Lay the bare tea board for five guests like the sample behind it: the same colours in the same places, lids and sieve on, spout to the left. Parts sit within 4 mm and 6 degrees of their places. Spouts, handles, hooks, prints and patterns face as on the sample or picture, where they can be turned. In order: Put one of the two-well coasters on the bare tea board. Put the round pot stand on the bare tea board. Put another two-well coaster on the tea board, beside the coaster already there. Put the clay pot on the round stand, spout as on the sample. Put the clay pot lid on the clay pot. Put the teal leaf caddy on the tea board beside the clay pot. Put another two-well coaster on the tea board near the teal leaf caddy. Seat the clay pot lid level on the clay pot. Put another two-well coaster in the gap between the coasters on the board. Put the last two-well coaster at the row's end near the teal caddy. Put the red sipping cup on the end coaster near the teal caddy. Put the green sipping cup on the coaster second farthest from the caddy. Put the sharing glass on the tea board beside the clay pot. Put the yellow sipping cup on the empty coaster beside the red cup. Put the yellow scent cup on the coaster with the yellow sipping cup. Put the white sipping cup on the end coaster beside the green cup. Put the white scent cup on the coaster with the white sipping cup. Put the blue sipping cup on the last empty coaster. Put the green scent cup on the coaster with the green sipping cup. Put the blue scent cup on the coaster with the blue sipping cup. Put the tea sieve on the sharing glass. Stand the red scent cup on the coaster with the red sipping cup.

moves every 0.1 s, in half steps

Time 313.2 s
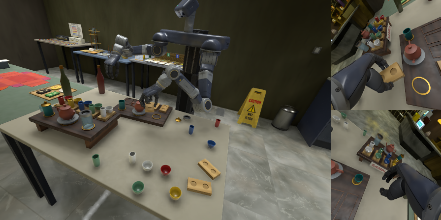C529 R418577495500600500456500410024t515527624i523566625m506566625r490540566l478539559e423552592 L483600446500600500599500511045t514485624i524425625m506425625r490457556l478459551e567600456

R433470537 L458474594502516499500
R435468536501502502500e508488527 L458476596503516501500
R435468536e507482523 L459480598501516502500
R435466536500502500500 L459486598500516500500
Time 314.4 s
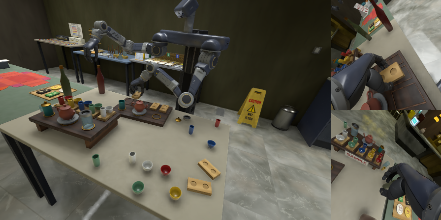C529 R379559516500600500454500411024t515527624i523566625m506566625r490540566l478539559e425544599 L457612503501600500597499476045t514485624i524425625m506425625r490457556l478459551e541597463

L495572515501510502500
L500556504501506502500
L501534502m500509497e517504506
R504498500 L503514501
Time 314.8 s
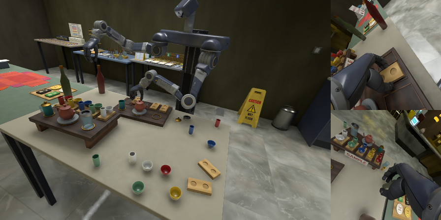C529 R379559516500600500454500411024t515527624i523566625m506566625r490540566l478539559e425543599 L456623504500600500596500471045t514485624i524425625m506425625r490457556l478459551e546601465

hold
hold
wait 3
L504496499
hold
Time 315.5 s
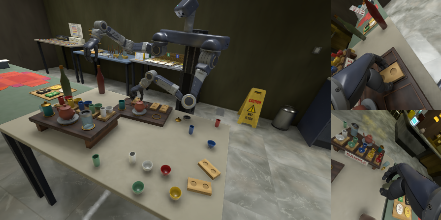C529 R379559516500600500454500411024t515527624i523566625m506566625r490540566l478539559e425543599 L456623504500600500596500472045t514485625i524425625m506425625r490457556l478459551e546601466

R504498499
hold
R504498500
L503500501
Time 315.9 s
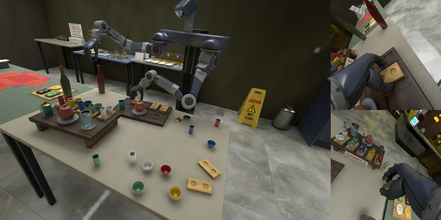C529 R380559516500600500454500411024t515527624i523566625m506566625r490540566l478539559e425543599 L456623504500600500596500472045t514485625i524425625m506425625r490457556l478459551e546601465

L502502499500500506500
L502506499499500513500
L504508500498500512500
L505508502498500507500
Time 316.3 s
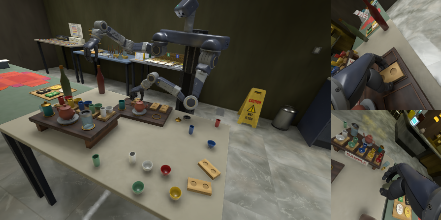C529 R380559516500600500454500411024t515527624i523566625m506566625r490540566l478539559e425543599 L456624504493600499596507472045t514485625i524425625m506425625r490457556l478459551e550603467

L505506502
L508502503502500499500
L505502502502500493500
L500504500503500490500
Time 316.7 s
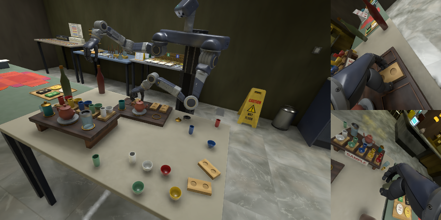C529 R379559516500600500454500411024t515527624i523566625m506566625r490540566l478539559e425543599 L456626504495600500596504472045t514485624i524425625m506425625r490457556l478459551e551604468

L497504499502500493500
L497502499500500496500
L499500498501500497500
hold
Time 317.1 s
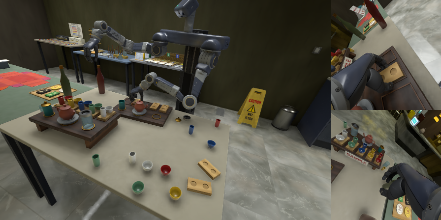C529 R380559516500600500454500411024t515527624i523566625m506566625r490540566l478539559e425543599 L456626504499600501596501472045t514485624i524425625m506425625r490457556l478459551e548602467

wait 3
L503500501
hold
hold
R521504494t500498500i500502500m500502500 L503502501t501493499i500504499m500504499
R540512486500496500500 Lt501500500i500500501m500501500
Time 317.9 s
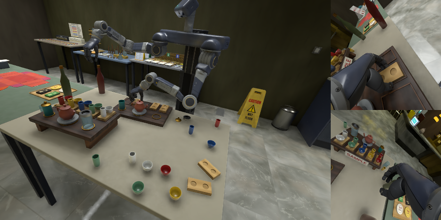C529 R381560515500600500454500411025t515527624i523566625m506566625r490540566l478539559e425544599 L456626504499600501596502472046t514486624i524426625m506425625r490457556l478459551e548602467

R557520482500488500500 L504500500t500501500i500498500m500498500
R570526477500480500500 L504494500t500502500i500497500m500497500
R576528474500478500500 L503470501499496498500t500503500i500496500m500496500
R578528474500476500500e504526499 L504442499499492498500t500507500i500491500m500492500r500501502l500501501
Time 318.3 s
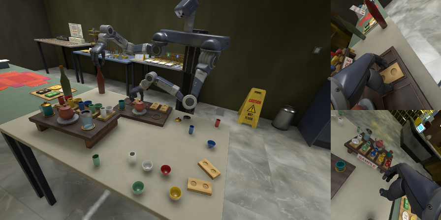C529 R395565510500600500466500406028t515525624i523568625m506568625r490540566l478539559e426550600 L456624504499600501596501473052t514488624i524422626m506422625r490457556l478459551e547602466

R579528476500476500500e503522497 L512420480499484498500t500510500i500487500m500487500r500504503l500502505
R579528476499476498500e502524493 L523410461500478500500r500502506
R580528473499476498500e500520494 L536418439500474500500t501504500r500501504
R580528473500476500500 L545436422499474498500r500500503l501500502
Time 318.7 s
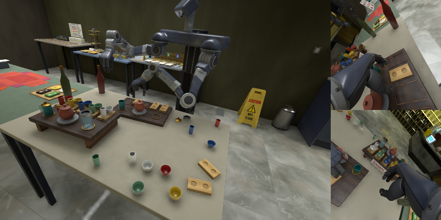C529 R412572505500600500484500401028t515525624i523568625m506568625r490540566l478539559e426554599 L460606496500600501599501488074t514498624i524410626m506410625r490460561l478461556e544598462

R578526474500476500500 L550454414499474498500r500500502l501500502
R578528474500476500500 L552466409500474500500r500500502
R579528476500478500500 L555480405500474500500r500500502l500500502
R579528476499478498500e496516478 L555488405499474498500r500500502e549508489
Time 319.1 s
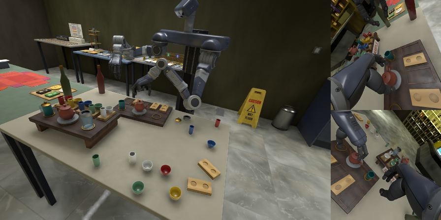C529 R427578499500600500500500400028t515525624i523568625m506568625r490540566l478539559e426559595 L470598479499600501600501506074t515498625i524409626m506409625r490460563l479461557e552599458

R578528474499476498500e494512474 L555494405499474498500r500500502l500500502e550508491
R578530474500476500500e492514469 L554500403498474501500e549510498
R579530476500476500500e492516462 L554504403498474501500r500500501
R578528474498476501500e492516462 L555504405499474498500
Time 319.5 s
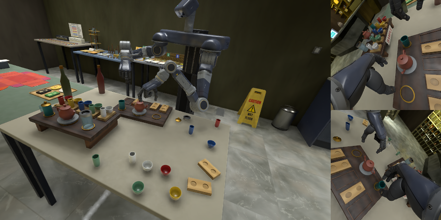C529 R444585493500600500518500402028t515525624i523568625m506568625r490540566l478539559e424562589 L482598457499600501597501526074t515498625i524409626m506409625r490460565l479461560e563601458

R578528474498476501500 L555508405499474498500
R577528476500478500500 L555512405500474500500
R577528476500478500500 L555514405500474500500
R578528474500476500500 L555514405500474500500
